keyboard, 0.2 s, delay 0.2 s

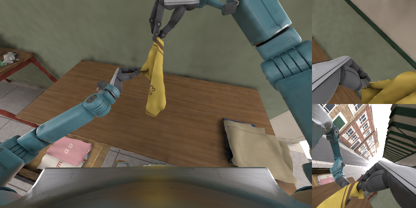R 3 147 368, -48 88 -6, -86 -48 -17, 0, tips 19 41 126, 22 52 126, 3 43 122. L -78 294 390, 91 -2 41, 41 0 -91, 0, tips 13 -42 124, 21 -47 124, 4 -47 126. Base. Head 0 55. Camera 1441, 0 82 57, 100 0 0

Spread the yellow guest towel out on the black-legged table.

R> d4 f3 w3 e6 j2 L> a7 r1 s1 e4
